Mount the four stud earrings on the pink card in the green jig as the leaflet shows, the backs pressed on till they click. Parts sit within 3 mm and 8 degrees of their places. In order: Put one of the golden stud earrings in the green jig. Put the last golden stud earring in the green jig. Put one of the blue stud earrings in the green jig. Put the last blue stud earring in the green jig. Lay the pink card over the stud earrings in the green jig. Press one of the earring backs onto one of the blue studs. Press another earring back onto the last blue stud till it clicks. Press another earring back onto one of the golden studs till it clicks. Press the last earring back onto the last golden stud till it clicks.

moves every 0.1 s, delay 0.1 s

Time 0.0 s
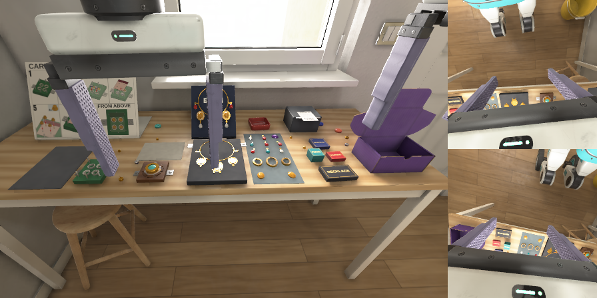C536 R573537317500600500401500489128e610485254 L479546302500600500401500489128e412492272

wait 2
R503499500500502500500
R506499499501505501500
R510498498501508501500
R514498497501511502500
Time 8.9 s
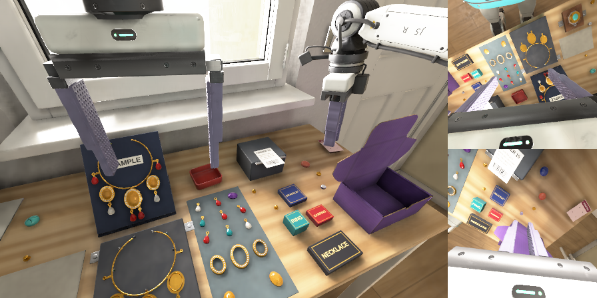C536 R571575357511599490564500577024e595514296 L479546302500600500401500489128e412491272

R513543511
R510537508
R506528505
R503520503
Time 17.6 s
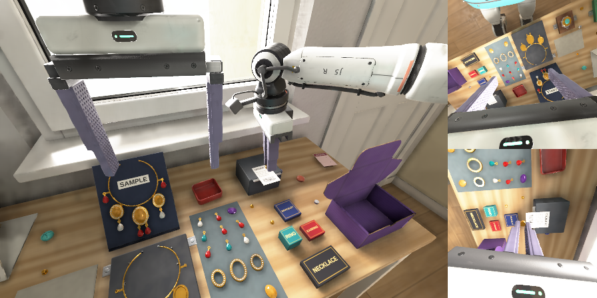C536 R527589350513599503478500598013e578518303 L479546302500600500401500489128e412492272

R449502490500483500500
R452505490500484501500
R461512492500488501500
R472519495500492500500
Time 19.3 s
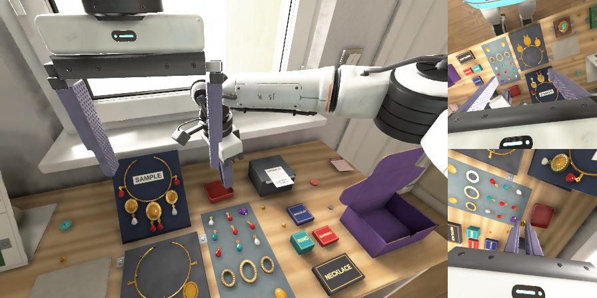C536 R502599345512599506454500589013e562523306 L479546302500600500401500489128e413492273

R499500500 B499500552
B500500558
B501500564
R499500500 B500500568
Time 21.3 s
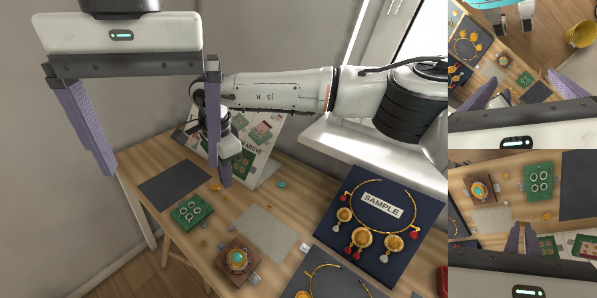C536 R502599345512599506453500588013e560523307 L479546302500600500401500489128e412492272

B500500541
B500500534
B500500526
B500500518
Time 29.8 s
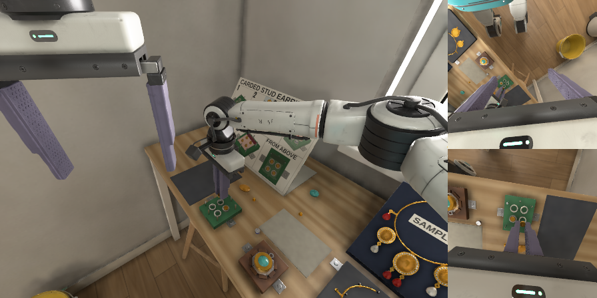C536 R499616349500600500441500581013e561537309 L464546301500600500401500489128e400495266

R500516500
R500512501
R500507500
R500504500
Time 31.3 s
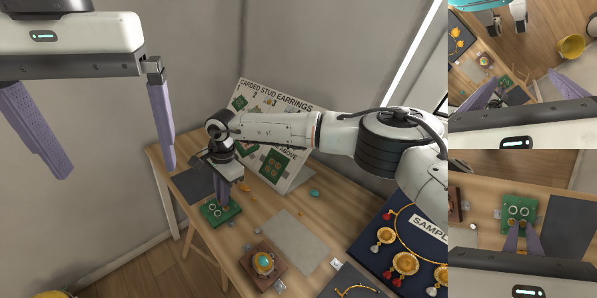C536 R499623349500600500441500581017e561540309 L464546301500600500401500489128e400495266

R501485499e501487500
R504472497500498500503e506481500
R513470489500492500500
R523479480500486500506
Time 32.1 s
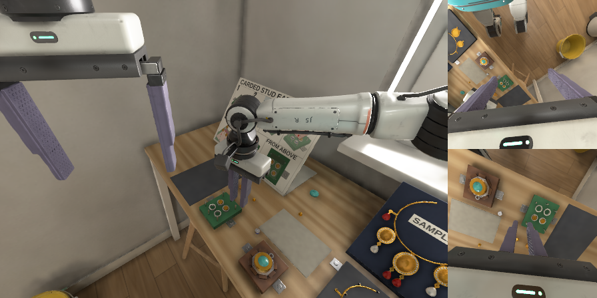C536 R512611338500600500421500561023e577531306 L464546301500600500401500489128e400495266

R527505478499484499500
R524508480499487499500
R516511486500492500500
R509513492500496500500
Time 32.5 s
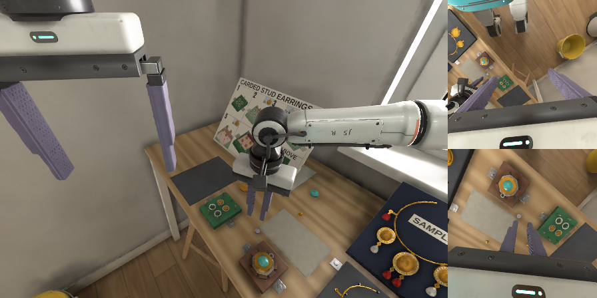C536 R523614328500600501409500542023e592532301 L464546301500600500401500489128e400495266

R503509497
hold
R500500500
hold
R500502500
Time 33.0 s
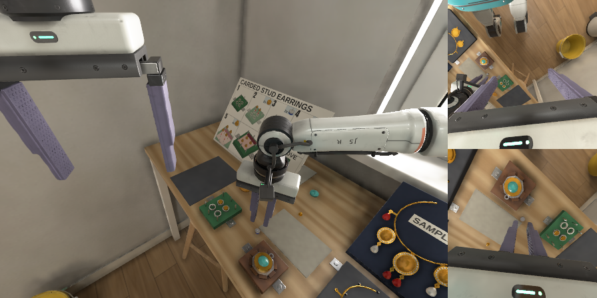C536 R524617327500600500409500541023e593533301 L464546301500600500401500489128e400495266

R500512500499500500500
R500522500
R500524501
R500519500
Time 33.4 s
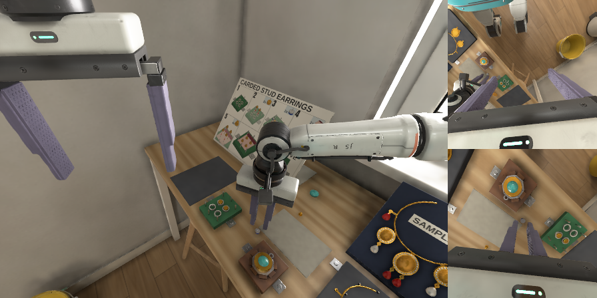C536 R524623327500600499409501541023e592537302 L464546301500600500401500489128e400495266

R500512500
R500508500
hold
hold
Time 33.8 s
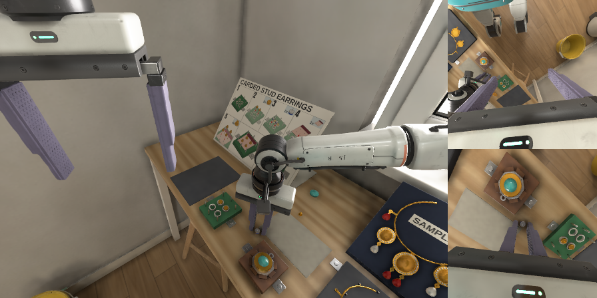C536 R524628327500600499409500541023e591539302 L464546301500600500401500489128e400495266

R500500500500500500488
Re500497500
hold
hold
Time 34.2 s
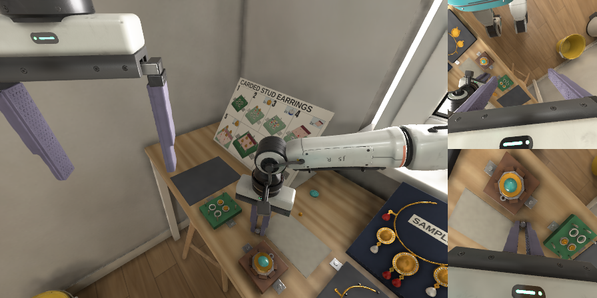C536 R524628327500600499409500541013e591538302 L464546301500600500401500489128e400495266

hold
hold
R500485500
R498471501500501500500
R488468505500507500500
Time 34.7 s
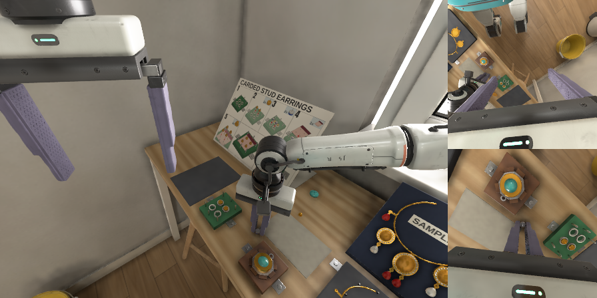C536 R524626327500600499409500541013e592537302 L464546301500600500401500489128e400495266

R478474509500514500500
R472482512500517500500
R470490512500518500500
R470496512500518500500
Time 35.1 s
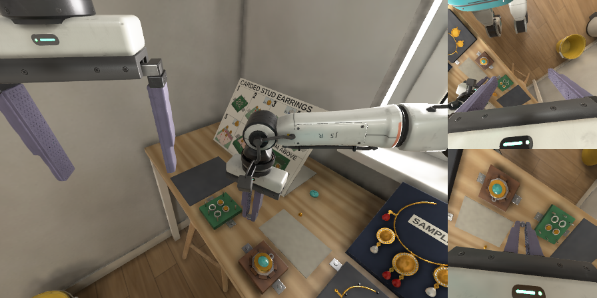C536 R515614331500600500419500558013e582532305 L464546301500600500401500489128e400495266

R470498512501517500500
R470500512501516500500e468497505
R472502512501514500500e469500504
R479506510501509500500
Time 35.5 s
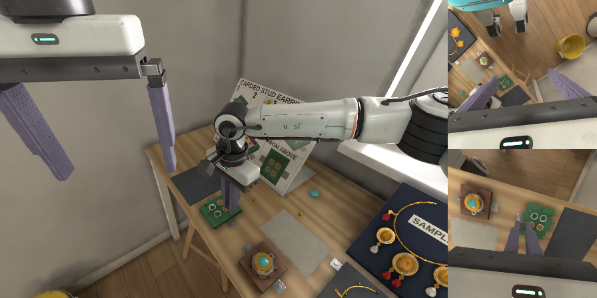C536 R502613337500600500436500577013e568532308 L464546301500600500401500489128e400495266

R487509505500505501500
R495507502
hold
hold
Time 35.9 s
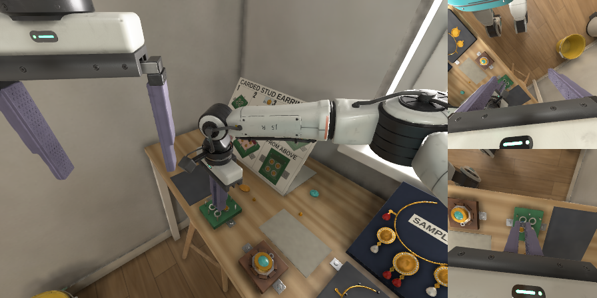C536 R497616339500600500442500581013e564534308 L464546301500600500401500489128e400495266

hold
R500508501
R499516501
R499517500
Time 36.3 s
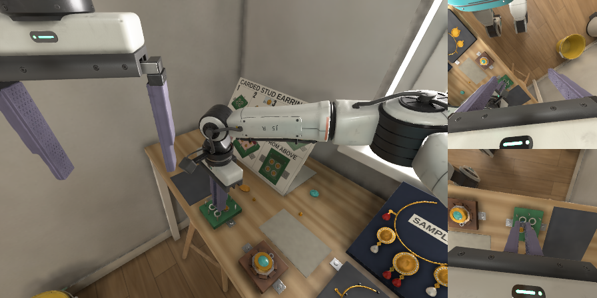C536 R497618339500600500442500581013e564536308 L464546301500600500401500489128e400495266

R500512500
R500507500
R500504501
hold
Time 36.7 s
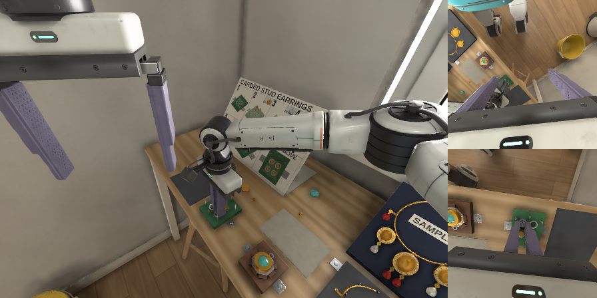C536 R497623339500600500442500581013e563538309 L464546301500600500401500489128e400495266

R500501500
hold
hold
R500500500500500499504
hold
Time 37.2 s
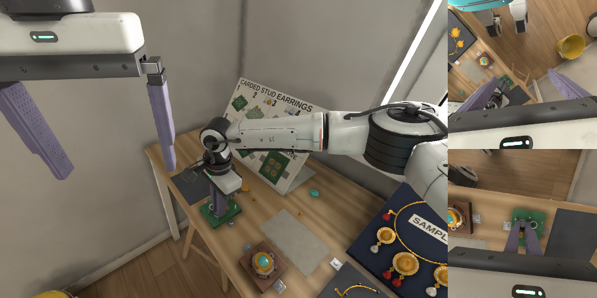C536 R497623339500600500442500581013e563538309 L464546301500600500401500489128e400495266

hold
hold
hold
hold
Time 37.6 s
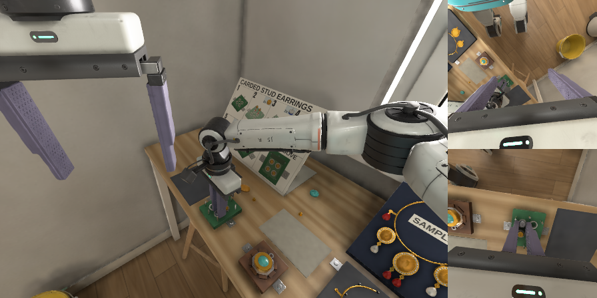C536 R497623339501600500442500581017e563538309 L464546301500600500401500489128e400495266

R501485500 L500500500500480500460
R502470501500499501513 L500500500500460500460
R506459505500495501500 L500500500500453500460e503487489
R511455509500490500517 L500500500500453500500
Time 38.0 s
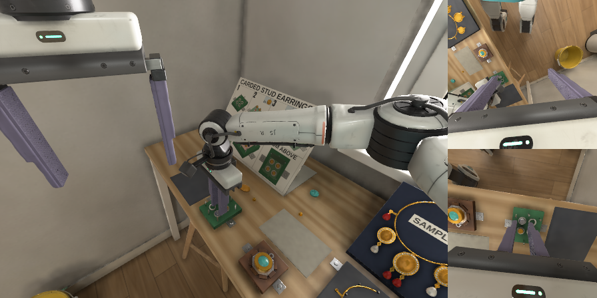C536 R497615339500600500440500580030e565533308 L464546301500600500412500453128e401491264

R516453513500486500500 L500499500500453500500
R520454516500484499516 L500500500500453500460e504488489
R521456517500483499500 L500500500500453500460
R520457517500482500508 L500500500500453500460
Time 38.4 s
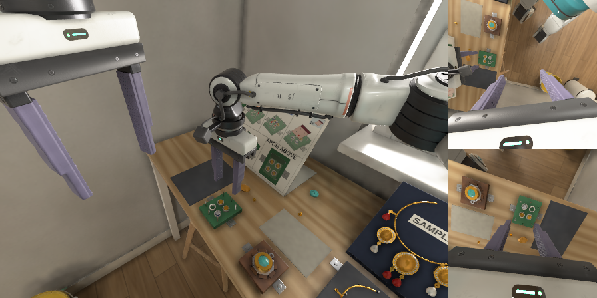C536 R504597344500600501427500568063e569526307 L464546301500600500455500411088e402487260

R520458517500482500500 L500500500501453500460e506487488
R521457518500482500500 L500500500501452500460
R521458517500483500500 L500499500500452500475e509486486
R519461516500485499500 L500500500500453500500
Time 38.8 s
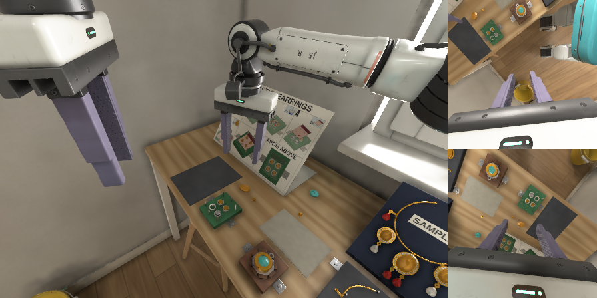C536 R514576353499600500410499543071e571518305 L464546301500600500534501406025e406481254

R517466514500489499500 L500500500500453500500e503495494
R514471511500492500500 L500500500500453500500e498502501
R510478509500495500500 L500500501500453500500e499501500
R508485507 L500500500500453500500e500499499
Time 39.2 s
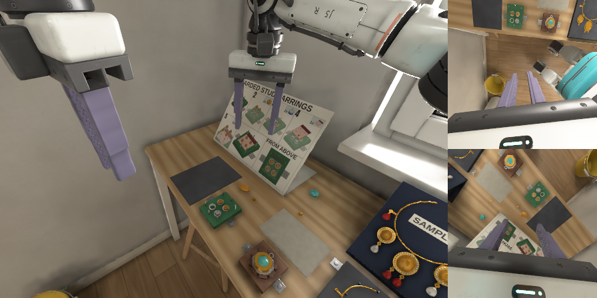C536 R520562358499600500404499530071e569514303 L464546301500600500582500443025e407479253

R504492504501500499500 L500500500501452500500e499499499
R501498501 L500500500500455500500
L500500500500472500500e501498498
hold
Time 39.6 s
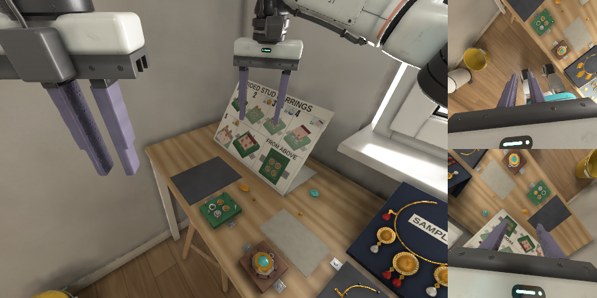C536 R522559360500600500404500528071e567512303 L464546301500600500599500514025e408479252

hold
hold
B498500499
B493500496
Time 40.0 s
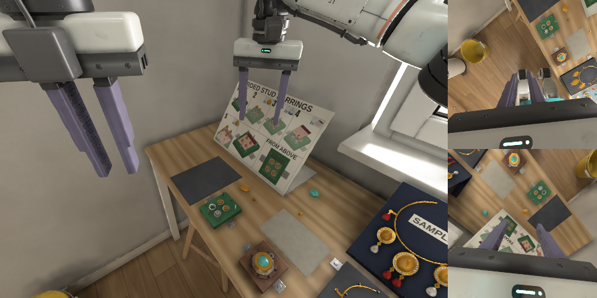C536 R522559360500600501404500528071e567512303 L464546301500600500598500517025e407479252

B486500493
B478500489
B471500485
B464501482
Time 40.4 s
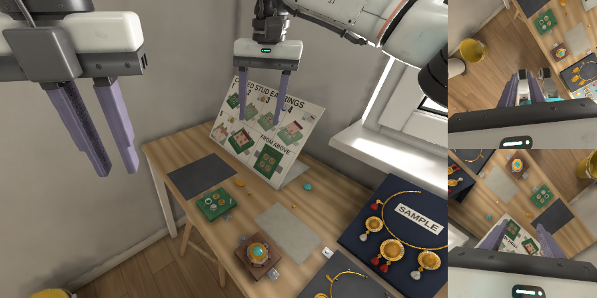C536 R522559360500600500404500528071e567512303 L464546301500600500599500517025e407479252

B457501479
R501499499 B451501476
B446501473
R501499500 B441502470
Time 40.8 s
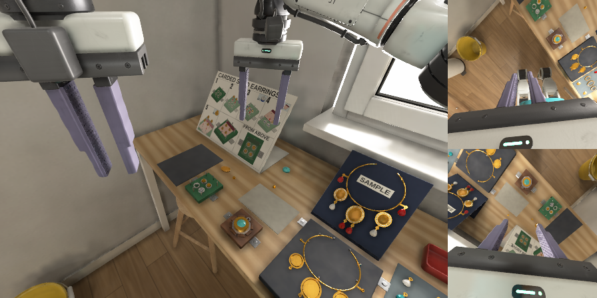C536 R522559360500600500404500528071e566512306 L464546301500600500599500517025e407479254

L500500500 B437502468
B434502467
B432502465
B430502464
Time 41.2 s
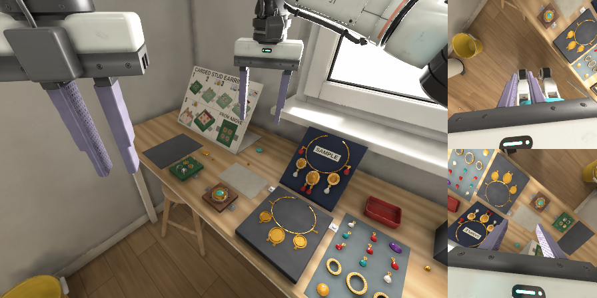C536 R522559360500600500404500528071e568512303 L464546301500600500599500517025e407479252

B429503464
B428503464
B429502464
B431502465
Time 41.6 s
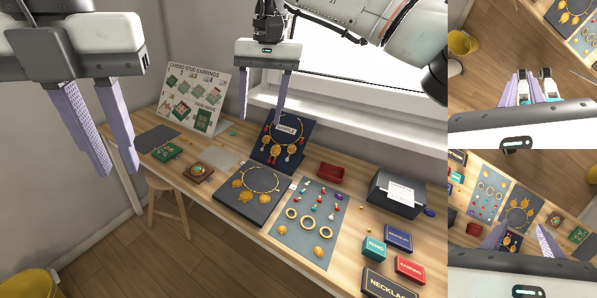C536 R522559360500600501404500528071e566512308 L464546301500600500599500517025e407479255

B433502466
B436502468
B439502470
B444502472
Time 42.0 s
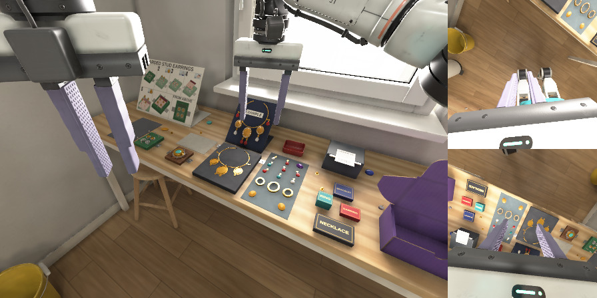C536 R522558360500600501404499528071e568512303 L464546301500600500599500517025e407479252

B449501474
B455501477
B461501480
B468500483
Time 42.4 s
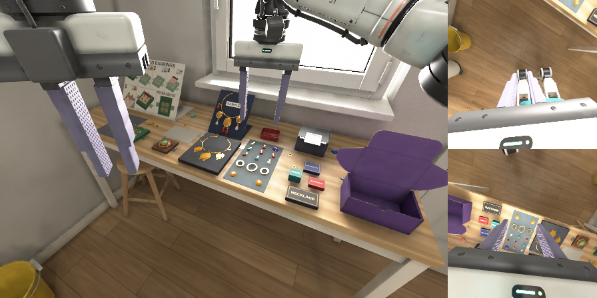C536 R522558360500600501404499528071e568512303 L464546301500600501599500517025e407479252

R499501501 B475500487
R499501501 B482500491
B489500495
B497500497
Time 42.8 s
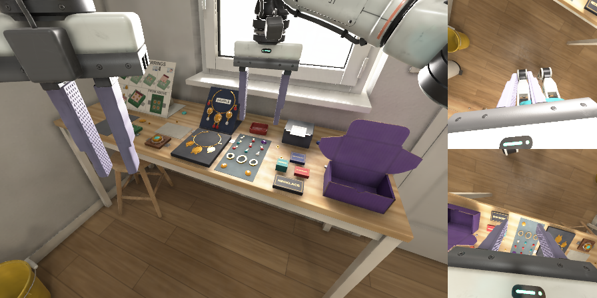C536 R522558360500600501404500528071e567512303 L464546301500600501599500517025e407479252

B506500493
B516500485
B525499476
R501501501 B534499466
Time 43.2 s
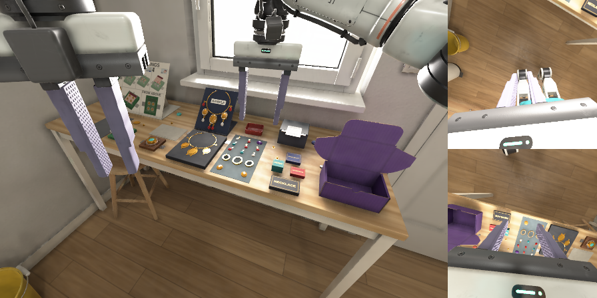C536 R522558360500600501404500528071e567512303 L464546301500600501599500517025e408479252

R502501501 B542499458
B549498450
B556497444
B561496439
